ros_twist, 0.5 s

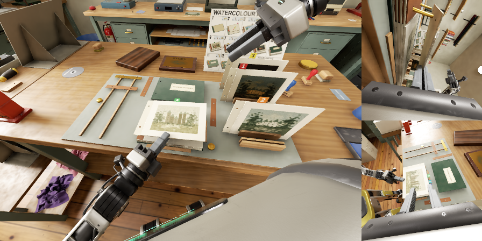R 375 -259 289, 33 63 -71, 88 -47 0, 30. L 327 -53 76, 60 -80 3, 3 6 100, 3. Base. Head -20 52. Camera 111 -26 434, 58 -21 -79, -34 -94 0

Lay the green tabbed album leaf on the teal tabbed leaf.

right_twist: {linear: {x: 0.000, y: 0.000, z: 0.000}, angular: {x: 0.00, y: 0.00, z: 0.00}}
right_gripper: {position: 0.030}
left_twist: {linear: {x: 0.007, y: 0.000, z: -0.016}, angular: {x: 0.00, y: 0.01, z: 0.01}}
left_gripper: {position: 0.000}
cmd_vel: {linear: {x: 0.000, y: 0.000}, angular: {z: 0.000}}
head: {pan: 0.00, tilt: 0.00}
